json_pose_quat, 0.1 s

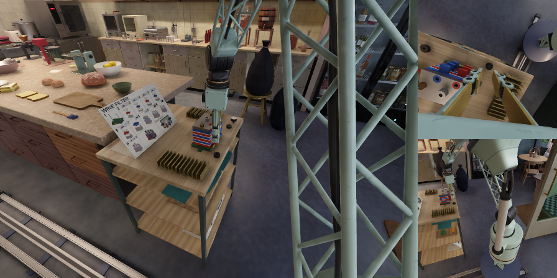R 702 -37 980, 1 0 -100, -90 44 -1, 33. Base. Head -16 37. Camera 64 185 1465, 77 -23 -60, -28 -96 0
{"arm": {"position": [0.702, -0.037, 0.980], "rotation": [0.005, -0.528, 0.849, 0.000], "gripper": 0.033}, "base": [0.000, 0.000, 0.000], "head": [-0.286, 0.643]}

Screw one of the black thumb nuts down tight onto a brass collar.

{"arm": {"position": [0.694, -0.041, 0.937], "rotation": [0.002, -0.546, 0.838, -0.003], "gripper": 0.052}, "head": [-0.284, 0.643]}
